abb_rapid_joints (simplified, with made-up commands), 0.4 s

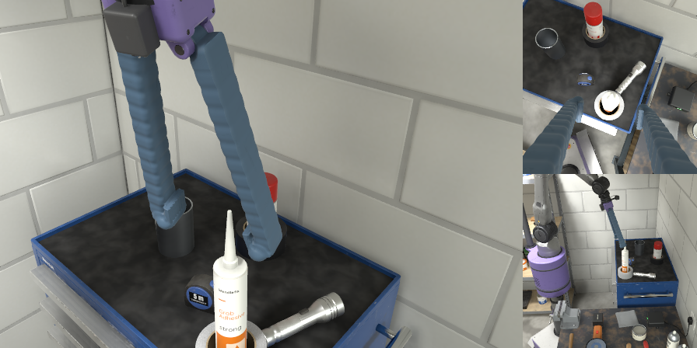R joints 65 4 119 13 45 -44, 326 -482 315, 24 -13 -96, -50 -87 -1, 110. Torso joints 286. Camera -143 -500 650, 87 -7 -49, -7 -100 2
MoveAbsJ [65.2,4.4,118.8,13.2,44.8,-43.6], v10, fine, tool0;
g_MoveTo 109.7;
Set_torso [286.4];

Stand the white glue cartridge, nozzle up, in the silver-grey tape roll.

MoveAbsJ [66.7,0.0,113.1,11.6,55.5,-42.4], v200, fine, tool0;
